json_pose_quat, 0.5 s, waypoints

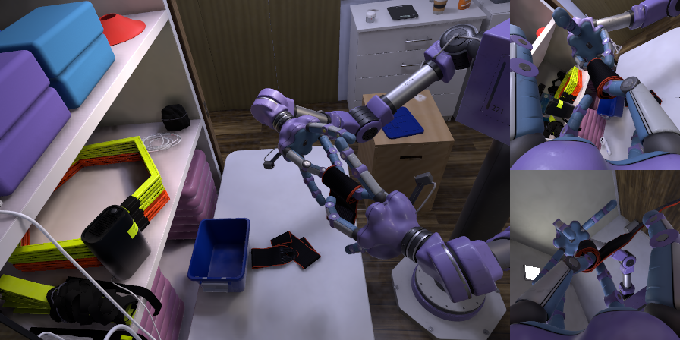R 682 -125 546, 0 98 -22, -99 -3 -16, 3, tips 0 -12 182, 115 0 177, 1 11 183, -116 0 177. L 725 -53 552, 0 -97 -23, -100 2 -8, 25, tips 0 23 180, 139 0 163, 0 -21 179, -145 0 159. Camera 1078 303 1140, -30 -66 -69, -83 54 -15
{"right": {"position": [0.682, -0.125, 0.546], "rotation": [0.476, -0.596, 0.506, 0.403], "gripper": 0.003, "thumb": [0.000, -0.012, 0.182], "index": [0.115, 0.000, 0.177], "middle": [0.001, 0.011, 0.183], "ring": [-0.116, 0.000, 0.177]}, "left": {"position": [0.725, -0.053, 0.552], "rotation": [0.419, 0.530, -0.576, 0.459], "gripper": 0.025, "thumb": [0.000, 0.023, 0.180], "index": [0.139, 0.000, 0.163], "middle": [0.000, -0.021, 0.179], "ring": [-0.145, 0.000, 0.159]}}

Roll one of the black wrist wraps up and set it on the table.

{"right": {"gripper": 0.000, "thumb": [0.000, 0.004, 0.174], "middle": [0.000, -0.008, 0.174]}, "left": {"position": [0.714, -0.056, 0.569], "rotation": [0.169, 0.201, -0.731, 0.630], "gripper": 0.024, "thumb": [0.000, 0.022, 0.178], "index": [0.146, 0.000, 0.158], "middle": [0.000, -0.022, 0.179], "ring": [-0.146, 0.000, 0.157]}}
